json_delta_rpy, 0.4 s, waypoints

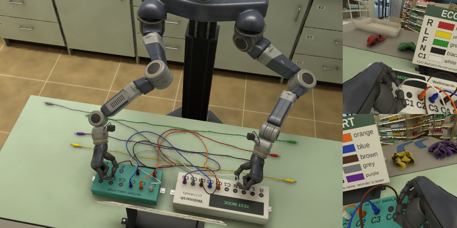R 704 -242 86, 31 64 -70, 91 -42 2, 1, tips 17 35 106, 19 57 108, 6 46 62, -10 43 55, -22 42 51. L 654 241 100, 31 -65 -69, -91 -42 -1, 1, tips 17 -35 107, 18 -57 108, 7 -45 63, -10 -43 56, -22 -42 51. Base. Camera 1362 103 1427, -60 -10 -80, -18 98 1

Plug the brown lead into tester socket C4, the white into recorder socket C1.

{"right": {"position": {"x": 8.1, "y": 17.2, "z": -1.5}, "rotation": {"roll": 1.0, "pitch": -0.2, "yaw": 0.0}, "grip": 0.00, "thumb": {"thumb_x": 1.6, "thumb_y": 9.1, "thumb_z": -4.9}, "index": {"index_x": 1.4, "index_y": -9.0, "index_z": -5.1}, "middle": {"middle_x": 0.0, "middle_y": 0.0, "middle_z": -0.1}, "ring": {"ring_x": -0.1, "ring_y": 0.3, "ring_z": -0.4}, "little": {"little_x": 0.5, "little_y": -0.5, "little_z": 0.7}}, "left": {"position": {"x": 8.7, "y": -18.2, "z": -0.7}, "rotation": {"roll": -1.1, "pitch": -0.3, "yaw": 0.0}, "grip": 0.00, "thumb": {"thumb_x": 1.2, "thumb_y": -9.2, "thumb_z": -4.5}, "index": {"index_x": 1.6, "index_y": 9.1, "index_z": -5.2}, "middle": {"middle_x": 0.0, "middle_y": 0.0, "middle_z": -0.1}, "ring": {"ring_x": -0.1, "ring_y": -0.2, "ring_z": -0.1}, "little": {"little_x": 0.4, "little_y": 0.0, "little_z": -0.1}}, "base": {"forward": -0.2, "left": -0.1, "turn_left": 0.0}}
